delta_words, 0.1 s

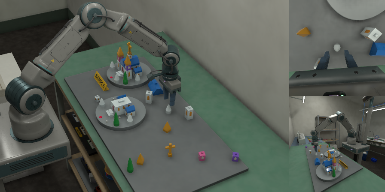R 105 1147 1472, 0 100 0, -44 0 90, 43. Base. Camera 2052, 0 61 79, 100 0 0

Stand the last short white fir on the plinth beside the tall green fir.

R down 17 away 1 B500500500
